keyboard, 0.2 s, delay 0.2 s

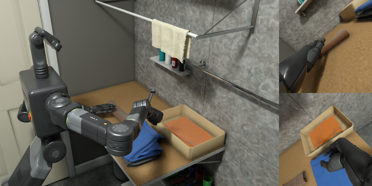R 62 774 1234, -22 51 83, 88 47 -6, 6, tips 15 32 125, 15 61 125, 7 44 75, -10 41 66, -21 39 60. L -247 1006 1551, 40 88 24, -76 47 -44, 29, tips 56 -105 73, 26 -144 97, 4 -153 102, -18 -145 97, -40 -125 83. Base. Camera 1806, 0 46 89, 100 1 0

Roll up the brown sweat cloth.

L> d13 r23 w8 k2 j3
